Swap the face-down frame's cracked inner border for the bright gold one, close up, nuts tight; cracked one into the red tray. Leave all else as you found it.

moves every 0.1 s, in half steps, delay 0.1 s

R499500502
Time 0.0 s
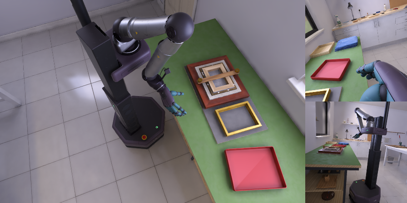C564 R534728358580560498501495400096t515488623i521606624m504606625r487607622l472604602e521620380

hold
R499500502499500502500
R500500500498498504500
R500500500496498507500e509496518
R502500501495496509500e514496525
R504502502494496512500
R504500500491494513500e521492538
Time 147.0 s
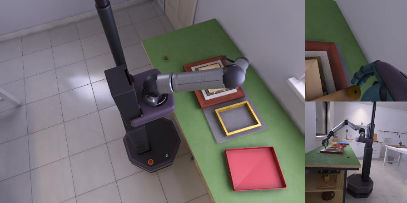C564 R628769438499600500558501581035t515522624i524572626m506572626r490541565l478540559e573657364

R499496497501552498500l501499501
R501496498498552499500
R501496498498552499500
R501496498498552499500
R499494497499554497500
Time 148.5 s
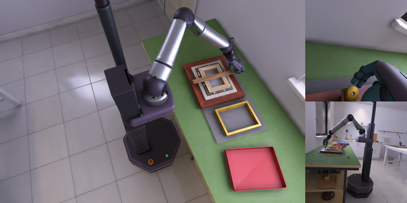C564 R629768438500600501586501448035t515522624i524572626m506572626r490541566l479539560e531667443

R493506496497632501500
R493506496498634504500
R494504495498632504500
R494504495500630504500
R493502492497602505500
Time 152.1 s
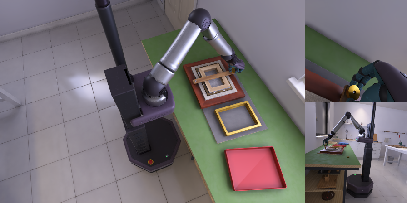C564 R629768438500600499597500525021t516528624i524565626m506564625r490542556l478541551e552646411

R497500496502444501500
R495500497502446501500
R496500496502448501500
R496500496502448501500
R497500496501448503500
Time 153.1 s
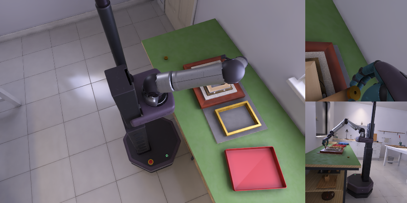C564 R628768438500600499548500588021t513528624i524563625m505564625r490543556l478541551e576667352

R498496495502408501500
R498496495501390503500
R498498495501376503500
R497498496503368504500
R496498496504366502500
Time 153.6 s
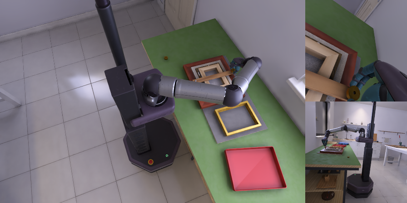C564 R629768438501600499475501597021t515527624i524564625m507564625r490543556l478541551e582694353

R496498496502368501500
R496496496502398501500
R496496496499440502500
hold
hold
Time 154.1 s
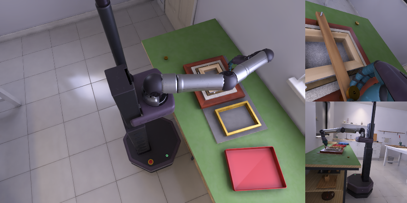C564 R629768438500600501416500554021t515527624i524564625m507564625r490543556l478541551e583700376

hold
R497498496500500500500
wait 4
R496498498500500500500
hold
Rt503518495m499491496
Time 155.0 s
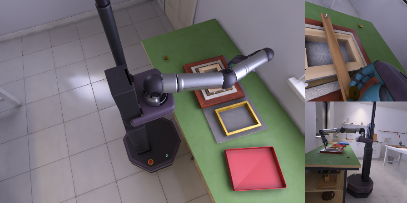C564 R628768438500600500415500552021t515527624i524563625m506563625r490543556l478541551e583700377

hold
R497498496500502500500t502512497i498494498m500494498
R497498496500508500500t500503500i500499500m500499500
R498498495500524500500t500498500i500502500m501502500
R498498495498560499500t500497500i500504500m500504500
R498498495498596499500t501494500i500507500m500508500r500500501l500500501
R497496496500620500500i500507500m500508500r500500503l500500503e486458351
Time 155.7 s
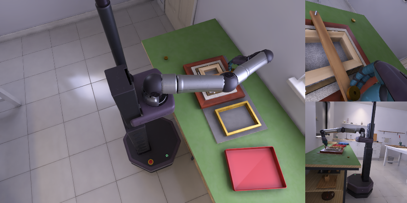C564 R629769438501600499433501574030t515523624i524568625m507568626r490543556l478541551e584697365

R496496498502630501500t500498500m500505500r500497505l500499503
R497496501503632499500t500501500i500501500m500501500r500498506l501498505
R496498500503628499500r500499503l500499503
R496498500503614499500r500500502l500500503
R496498500503596499500r500500502l500500502
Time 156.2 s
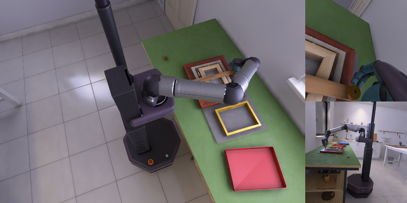C564 R628768438499600498520502598035t515522625i524572625m507573626r490540562l478540557e579678347

R498498499503580499500
R498498499503566499500r500500502
R499496497501558498500r500500502l501500501
R499496497501554498500r500500502
R499496497499552497500
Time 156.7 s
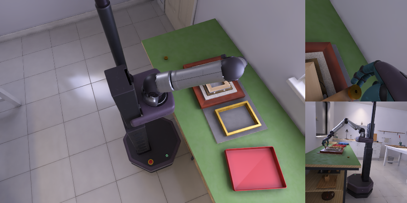C564 R628769438499600500565501576035t515522625i524572625m507573626r490540565l479540559e572655367

R501496498499550497500l500499501
R500494500498550499500
R500494500498552499500
R498496499498552499500
R499498497498554499500
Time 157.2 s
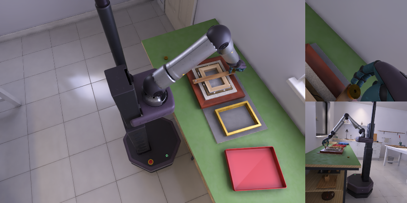C564 R628768438499600500589501546035t515522625i524572625m507573626r490540566l479539560e559645398

R499498497498556499500
R498498499498560499500
R498498499498564499500
R498500499498568499500
R498500499498574499500
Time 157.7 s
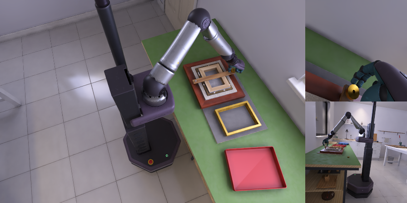C564 R628768437499600501600501502035t515522625i524572625m507573626r490540566l479539560e543650425

R497500501498582499500
R497500501498594499500
R496502500497606501500
R496502500497618501500
R494504499497626501500
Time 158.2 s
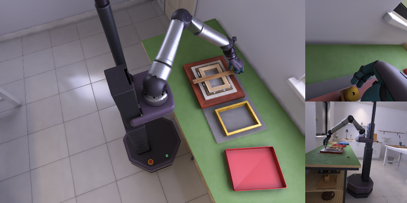C564 R629767438500600501577500436035t515522625i524572625m507573626r490540566l479539560e530670444

R494504499496630503500
R493506496498632504500
R494504495498632504500
R494504495498618504500
R493502492499578506500
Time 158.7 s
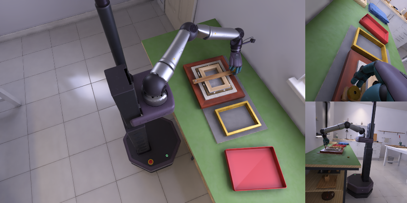C564 R629768438502600500492500400035t515522625i524572625m507573626r490540566l479539560e547689440

R492502494499538506500
hold
R496502496501504503500
hold
R498500495t500503500i499497500m500497500
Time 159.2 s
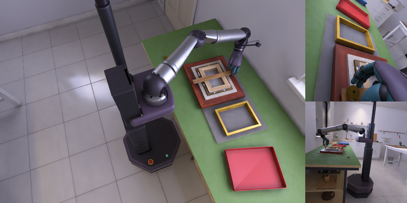C564 R628768438500600500475500403035t515522625i524572625m507573626r490540566l479539560e553692435

Rt500505500i499495500m500494500
Rt500505500i500495500
Rt500505500i500495500m500494500
Rt500499500i500495500m500494500
Ri500499500m500494500
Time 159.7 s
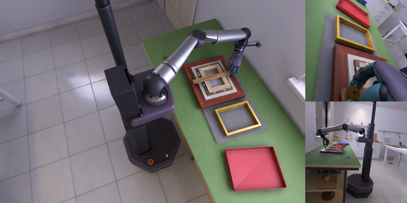C564 R628768438500600500475500403025t515525625i524566626m507565626r490540566l479539560e553692435

Rt500507498i500497499m500498498
Rt501516496i499495498m499496497r500500498l501501498
R498500499500498500500t502522494i499492497m499493496r500500497l501500497
R499498497500468500500i499491497m499491496l501500497
R499498497501426498500r500500497l501500497
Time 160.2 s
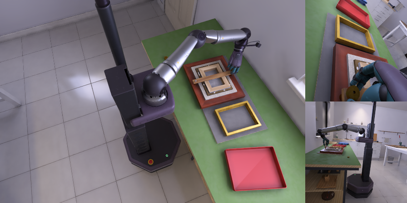C564 R628768438499600500480500402022t515527624i524565625m506564625r490540563l479539557e552691436

R499498497501390498500m500492497r500500497
R497496496501374498500l500500498
R497496496500366500500t501518495r500500497l500500498
R499498497498364499500
R499498497499370497500t500519495r500501497l500501498
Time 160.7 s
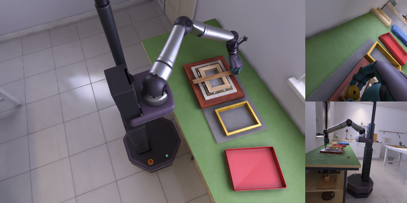C564 R628768438499600501563501423022t516527624i525565625m506563625r490540559l479539554e532674445

R497498496499378497500
R497498496501390498500
R497498496501402498500r499501499l500501499
R497498496501416498500
R497498496501424498500
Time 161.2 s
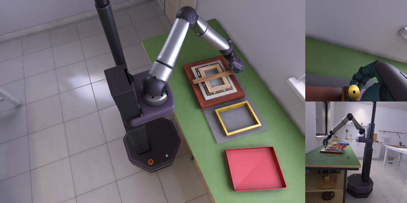C564 R628768438499600499600501492021t517528624i525565625m506564625r490541557l478541552e539654431

R496498498503432499500t498518494i497489497r500501499l500501499
R498498499502436501500
R498498499502440501500
R499498497502442501500
R497498496502444501500
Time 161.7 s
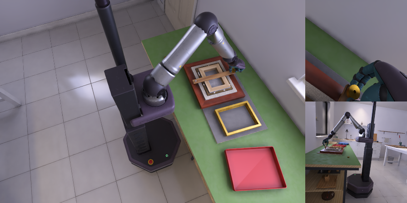C564 R628768438500600499592501539021t516529624i524566625m506565625r490542556l478542551e555645405

R497498496502446501500t499516495r500501499
R497500496502448501500
R497500496504448502500
R497498496504448502500
R497498496504448502500
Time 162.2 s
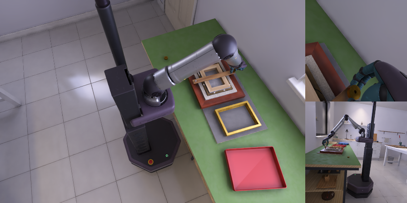C564 R628768438500600499570500572022t514529624i523566625m506566625r490543556l478542551e569651374

R499498497502448501500
R499498497501444503500
R499498497501436503500t503516495m500490496
R499496497501424503500
R499496497502406501500
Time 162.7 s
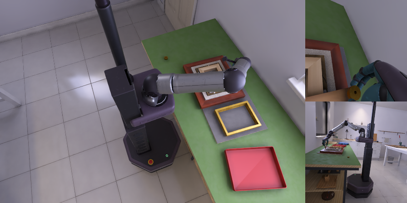C564 R628768438500600499532501595022t514528624i523565625m506565625r490543556l478542551e577672349

R497496496502388501500
R497496496504374502500
R497496496504368502500
R497498496502368501500
R496498498502370501500
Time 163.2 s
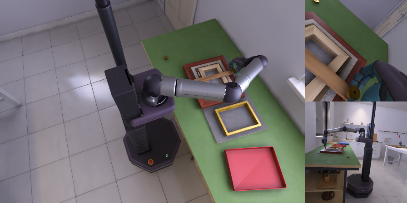C564 R629768438501600500445500584022t515528624i523565625m505564625r490543556l478542551e583696359

R495496497501402503500
R495496497499444502500
Rt500518495m501493498
hold
hold
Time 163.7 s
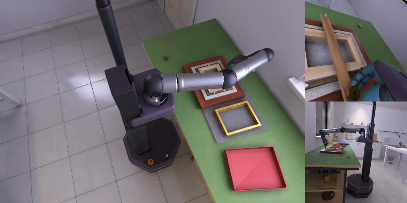C564 R628768438500600500415499553022t514527624i523564625m506564625r490543556l478542551e583700376

R497496496500506500500t501517495i499491497
R497496496500518500500t501508498i500496499m500497499e502502474
R497498496498554499500t501500500i500501500m500501500
R497498496498592499500t501498500i500503500m500503500
R498496495498620499500t501496500i499505500m500505500e488460351
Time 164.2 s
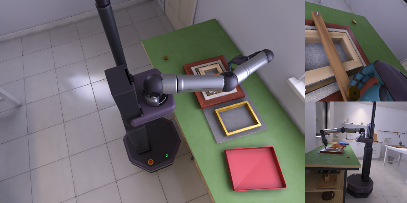C564 R628768438500600499431501572026t514525624i524566625m507566626r490543556l478542551e584698366

R497496496500632500500t501495500i500506500m500507500r500499502l500499501
R496498498502634501500t501497500r500498506l501498505
R496498498503630499500m500503500r500499505l500499504
R495498497503616499500r500499503l501499506
R495498497503600499500m500499500r500500502
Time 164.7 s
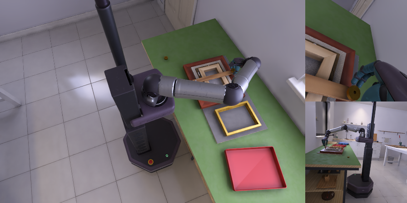C564 R628768438500600498517502598036t515521624i524572625m507573626r490541561l478540556e579679347

R497500496503582499500r500500502l501499503
R497500496501570498500r500500502
R499498497501560498500r500500502l500500501
R499496497501556498500r500500502l500500501
R499496497501554498500r500500502
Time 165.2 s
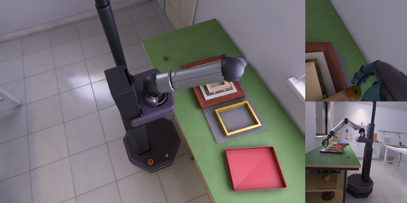C564 R628769438499600500565501576035t515521624i524572625m507572626r490541564l479539559e572655367

R499496497498552499500
R501494498498552499500r500499501
R501494498498552499500
R501496498499554497500
R499498497498554499500
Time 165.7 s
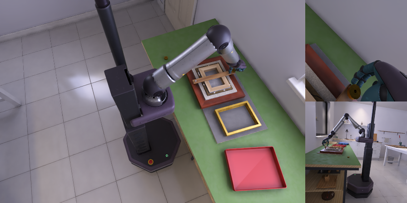C564 R628768438499600501589501545035t515521624i524572625m507572626r490540566l479539560e559645398

R499498497498556499500
R499498497498558499500
R498498499498562499500
R498500499498566499500
R498500499498570499500
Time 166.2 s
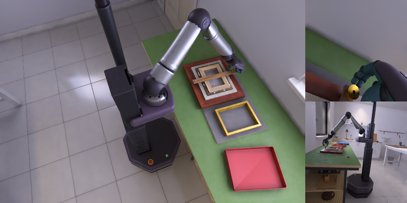C564 R629768438500600501600500503035t515521624i524572625m507572626r490540566l479539560e543650425

R496500498497578501500e425574603
R496500498497588501500
R496500498497602501500
R496502498497614501500
R496504500497624501500
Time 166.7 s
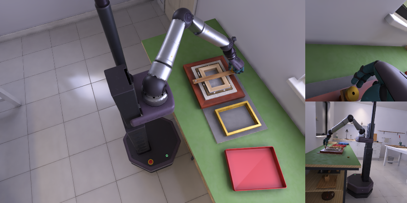C564 R629767438500600501579501439035t515521624i524572625m507572626r490540566l479539560e531668443

R494504499497632501500
R493504496496626503500
R492504494498590504500
R493504492498548504500
hold
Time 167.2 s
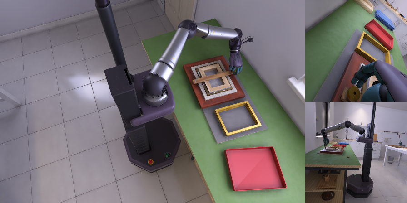C564 R629767438501600500515500401035t515521624i524572625m507572626r490540566l479539560e541684443

R496502496
hold
hold
Rt500505500i500496500m500494500
hold
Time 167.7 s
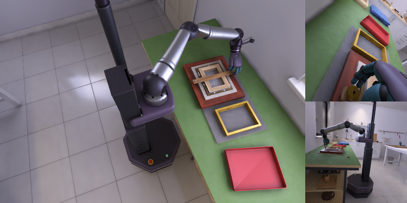C564 R628768438500600500513500401034t515522624i524571625m507571626r490540566l479539560e542685442

Ri500496500m500494499
Rt500504500i500496500m500494499
Rt500499500i500496500m500495500
Ri500495500m499500500
Rt500502500i500499500m500499500
